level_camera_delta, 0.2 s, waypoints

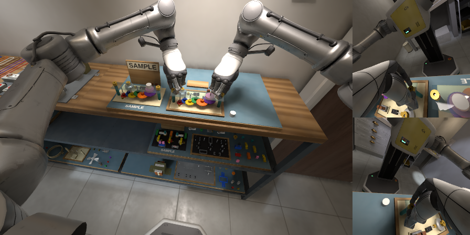R 174 354 438, -1 100 0, -70 -1 -72, 6, tips 17 34 123, 19 66 124, 7 47 80, -10 43 71. L -12 352 470, 1 100 -1, -43 1 90, 7, tips 17 -35 122, 18 -69 124, 7 -48 70, -11 -45 63. Base. Camera 1299, 0 74 68, 100 0 0

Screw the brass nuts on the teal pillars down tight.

R499500499500538499494t501510496i501493496m500500497r500500497 L499500498501462502501t500501500i500497500m500500499r500500500 B500500500
